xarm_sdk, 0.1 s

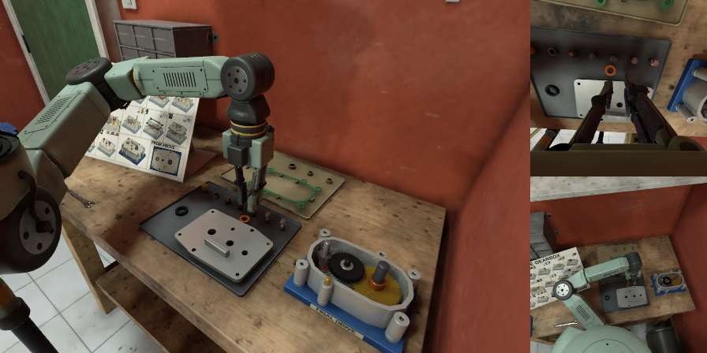R 599 43 87, 0 -1 -100, 55 -84 1, 19. Base. Camera 410 -372 432, 40 74 -54, 89 -46 4
arm.set_servo_cartesian([598.7, 43.2, 86.8, 179.5, 0.2, 33.4])
arm.set_gripper_position(132)
base.move(0.0, 0.0, 0.0)

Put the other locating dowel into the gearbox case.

arm.set_servo_cartesian([588.8, 100.0, 83.8, 179.9, 0.2, 33.4])
base.move(-0.1, 0.0, 0.0)
